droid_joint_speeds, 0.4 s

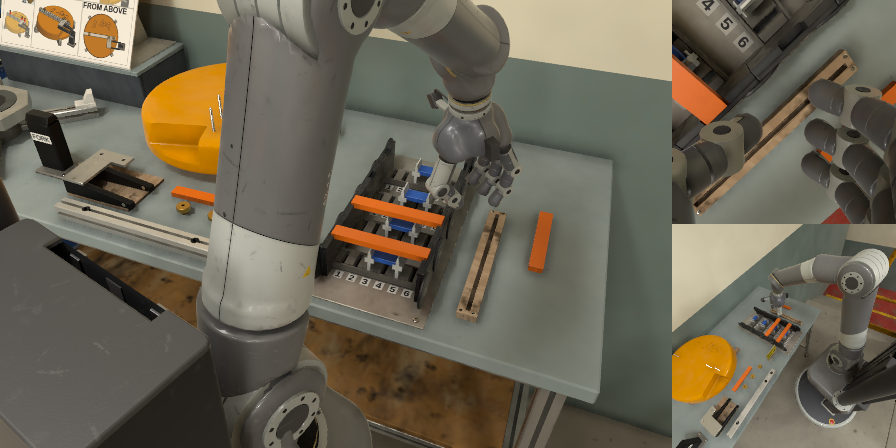R joints 11 8 14 113 -21 52 22, 577 2 120, 25 -4 -97, 84 -49 24, 30, tips 0 -28 176, 30 25 178, 0 25 178, -30 26 178. Torso joints 653. Base. Camera -173 -279 672, 62 47 -63, 60 -80 0

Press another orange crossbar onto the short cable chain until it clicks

[0.12, 0.08, -0.31, 0.13, 0.36, -0.87, 1.28, 0.80, 0.000, 0.000, 0.000, 0.000, 0.000, 0.000, 0.000, 0.000, 0.000, 0.000, 0.000, 0.000, 0.000, 0.000, 0.000, 0.000]
